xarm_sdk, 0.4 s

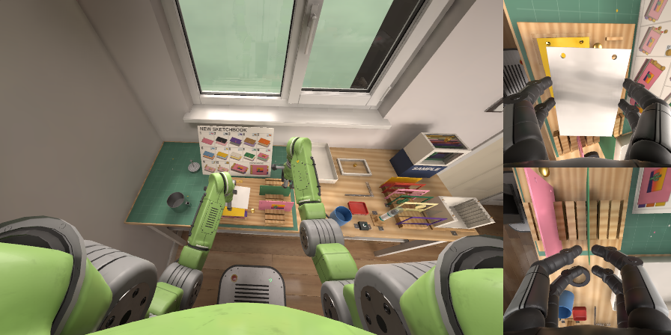R 527 -153 168, -1 1 -100, 100 -1 -1, 13, tips 19 -14 146, 18 14 146, -18 14 147, -18 -14 146. L 463 130 133, 28 2 -96, 96 -9 28, 102, tips 18 60 147, 18 -59 146, -18 -59 146, -18 59 146. Base. Head 2 55. Camera 105 3 886, 58 2 -82, 4 -100 0
right.set_servo_cartesian([527.5, -153.4, 168.1, -179.5, -0.4, 89.7])
right.set_gripper_position(86)
right.move_thumb(18.5, -14.5, 146.3)
right.move_index(18.4, 14.3, 146.4)
right.move_middle(-18.4, 14.3, 146.6)
right.move_ring(-18.4, -14.4, 146.4)
left.set_servo_cartesian([462.8, 129.8, 133.1, 163.8, -2.6, 85.6])
left.set_gripper_position(689)
left.move_thumb(18.4, 59.7, 147.0)
left.move_index(18.4, -58.5, 146.5)
left.move_middle(-18.4, -58.7, 146.4)
left.move_ring(-18.4, 59.1, 146.4)
base.move(0.0, 0.0, 0.0)
head.move(2.4, 54.7)

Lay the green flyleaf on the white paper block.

right.set_servo_cartesian([527.8, -154.7, 157.3, -179.9, 0.0, 89.7])
right.move_thumb(18.5, -13.7, 146.5)
right.move_index(18.4, 14.4, 146.3)
right.move_middle(-18.4, 14.0, 146.8)
right.move_ring(-18.4, -13.7, 146.6)
left.set_servo_cartesian([446.6, 131.8, 90.5, 179.4, 0.2, 89.2])
left.set_gripper_position(588)
left.move_thumb(18.4, 57.1, 147.4)
left.move_index(18.4, -49.7, 147.6)
left.move_middle(-18.4, -51.4, 147.1)
left.move_ring(-18.4, 49.4, 147.5)
base.move(0.0, 0.1, 0.0)
